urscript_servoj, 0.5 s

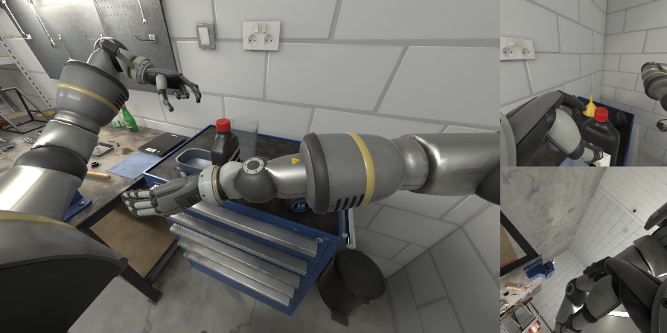R joints 104 6 -102 115 -11 2 3, 327 286 1138, 29 95 -9, -94 26 -23, 81, tips 12 -8 104, 18 87 105, 3 87 105, -10 87 102, -23 85 87. L joints 67 59 -15 73 118 -101 -5, 533 367 1227, -30 -63 -72, -80 58 -18, 62, tips 13 -2 104, 20 -77 106, 5 -77 105, -8 -34 55, -18 -33 50. Torso joints 257. Camera 180 33 1370, 73 30 -62, 38 -93 0
servoj([1.8068, 0.1007, -1.7724, 1.9993, -0.1914, 0.0284, 0.0449]) # right
rq_move(0) # right
set_thumb([0.012, -0.008, 0.104]) # right
set_index([0.018, 0.087, 0.105]) # right
set_middle([0.003, 0.087, 0.105]) # right
set_ring([-0.010, 0.087, 0.102]) # right
set_little([-0.023, 0.085, 0.087]) # right
servoj([1.1614, 1.0315, -0.2554, 1.2780, 2.0608, -1.7577, -0.0943]) # left
rq_move(60) # left
set_thumb([0.013, -0.002, 0.104]) # left
set_index([0.020, -0.077, 0.106]) # left
set_middle([0.005, -0.077, 0.105]) # left
set_ring([-0.008, -0.034, 0.055]) # left
set_little([-0.018, -0.033, 0.050]) # left
set_torso([0.257])

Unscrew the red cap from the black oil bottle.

servoj([1.6064, 0.0008, -1.7787, 1.9887, -0.1079, -0.7828, 0.1302]) # right
set_thumb([0.013, -0.009, 0.104]) # right
set_middle([0.003, 0.087, 0.106]) # right
set_ring([-0.011, 0.087, 0.102]) # right
set_little([-0.024, 0.087, 0.087]) # right
servoj([1.3846, 0.8114, -0.5386, 0.9721, 2.1225, -1.9536, -0.1151]) # left
set_index([0.020, -0.077, 0.105]) # left
set_middle([0.005, -0.076, 0.105]) # left
set_ring([-0.008, -0.033, 0.055]) # left
